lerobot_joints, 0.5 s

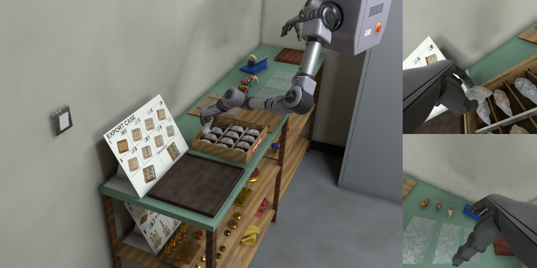R joints -47 140 122 8 -27 133, 507 -299 345, 0 0 -100, 100 0 0, 96, tips 15 -12 123, 26 105 124, 5 106 125, -16 106 122, -40 102 103. L joints -25 38 100 -1 -40 54, 380 516 117, 11 7 -99, -89 -43 -13, 15, tips 14 -27 124, 22 -68 125, 5 -45 63, -12 -42 56, -28 -40 51. Torso joints 670. Base. Camera -817 1705 1081, 62 -59 -51, -69 -72 0
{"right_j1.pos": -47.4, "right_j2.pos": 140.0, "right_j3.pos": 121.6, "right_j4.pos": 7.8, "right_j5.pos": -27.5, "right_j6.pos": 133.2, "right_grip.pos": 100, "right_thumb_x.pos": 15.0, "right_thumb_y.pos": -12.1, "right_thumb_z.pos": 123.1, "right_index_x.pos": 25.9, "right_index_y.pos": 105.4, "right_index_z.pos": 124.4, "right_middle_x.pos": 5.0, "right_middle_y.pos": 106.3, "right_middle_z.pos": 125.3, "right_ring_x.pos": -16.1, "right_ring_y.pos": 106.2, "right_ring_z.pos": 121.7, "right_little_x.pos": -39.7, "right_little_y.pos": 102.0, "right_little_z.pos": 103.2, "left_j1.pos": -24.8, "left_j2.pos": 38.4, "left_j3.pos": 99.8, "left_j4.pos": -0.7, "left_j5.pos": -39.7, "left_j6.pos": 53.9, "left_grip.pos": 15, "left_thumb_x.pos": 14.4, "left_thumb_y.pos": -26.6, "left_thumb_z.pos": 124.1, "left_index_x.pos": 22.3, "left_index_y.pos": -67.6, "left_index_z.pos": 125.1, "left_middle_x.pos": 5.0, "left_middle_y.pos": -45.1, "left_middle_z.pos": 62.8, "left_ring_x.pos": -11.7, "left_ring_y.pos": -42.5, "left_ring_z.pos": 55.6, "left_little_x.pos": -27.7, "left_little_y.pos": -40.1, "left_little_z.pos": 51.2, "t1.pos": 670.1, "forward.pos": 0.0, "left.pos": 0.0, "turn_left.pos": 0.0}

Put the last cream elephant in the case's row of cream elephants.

{"right_j1.pos": -47.4, "right_j2.pos": 140.1, "right_j3.pos": 121.6, "right_j4.pos": 7.8, "right_j5.pos": -27.5, "right_j6.pos": 133.3, "right_grip.pos": 100, "right_thumb_x.pos": 15.0, "right_thumb_y.pos": -12.0, "right_thumb_z.pos": 123.1, "right_index_x.pos": 25.9, "right_index_y.pos": 105.4, "right_index_z.pos": 124.4, "right_middle_x.pos": 5.0, "right_middle_y.pos": 106.3, "right_middle_z.pos": 125.3, "right_ring_x.pos": -16.1, "right_ring_y.pos": 106.2, "right_ring_z.pos": 121.8, "right_little_x.pos": -39.7, "right_little_y.pos": 102.0, "right_little_z.pos": 103.2, "left_j1.pos": -19.3, "left_j2.pos": 44.2, "left_j3.pos": 102.0, "left_j4.pos": 52.5, "left_j5.pos": -37.0, "left_j6.pos": -16.2, "left_grip.pos": 0, "left_thumb_x.pos": 18.8, "left_thumb_y.pos": -48.1, "left_thumb_z.pos": 117.5, "left_index_x.pos": 20.4, "left_index_y.pos": -47.2, "left_index_z.pos": 118.2, "left_middle_x.pos": 5.0, "left_middle_y.pos": -45.0, "left_middle_z.pos": 62.8, "left_ring_x.pos": -11.6, "left_ring_y.pos": -42.4, "left_ring_z.pos": 55.6, "left_little_x.pos": -27.6, "left_little_y.pos": -40.6, "left_little_z.pos": 51.2, "t1.pos": 670.1, "forward.pos": 0.0, "left.pos": 0.0, "turn_left.pos": 0.0}
